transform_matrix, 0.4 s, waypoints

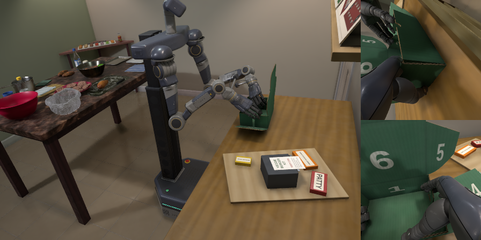R 513 -70 85, 23 58 -78, 90 -43 -5, 96, tips 20 -15 122, 21 103 125, 7 103 125, -13 112 119, -27 99 105. L 527 112 23, 54 2 -84, -5 100 -1, 7, tips 17 -41 123, 21 -63 125, 4 -63 125, -13 -65 122, -28 -63 109. Base. Camera 780 -1333 752, -44 76 -48, 89 44 -11
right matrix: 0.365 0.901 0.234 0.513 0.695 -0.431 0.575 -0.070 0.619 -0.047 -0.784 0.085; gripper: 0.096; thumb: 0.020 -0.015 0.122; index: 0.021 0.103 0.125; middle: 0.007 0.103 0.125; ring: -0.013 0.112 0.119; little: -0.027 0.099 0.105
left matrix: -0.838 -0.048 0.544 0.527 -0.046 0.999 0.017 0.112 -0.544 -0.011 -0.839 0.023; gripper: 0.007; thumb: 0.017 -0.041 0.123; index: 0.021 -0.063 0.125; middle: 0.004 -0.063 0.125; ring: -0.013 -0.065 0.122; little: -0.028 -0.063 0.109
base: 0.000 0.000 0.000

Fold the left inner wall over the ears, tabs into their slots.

right matrix: 0.369 0.903 0.220 0.515 0.700 -0.426 0.574 -0.070 0.612 -0.058 -0.789 0.078; thumb: 0.015 -0.017 0.120; index: 0.021 0.110 0.122; middle: 0.005 0.110 0.123; ring: -0.012 0.112 0.119; little: -0.028 0.108 0.100
left matrix: -0.884 -0.034 0.467 0.527 -0.033 0.999 0.011 0.113 -0.467 -0.005 -0.884 0.023; gripper: 0.000; thumb: 0.017 -0.051 0.119; index: 0.021 -0.058 0.124; middle: 0.004 -0.060 0.124; ring: -0.013 -0.063 0.121
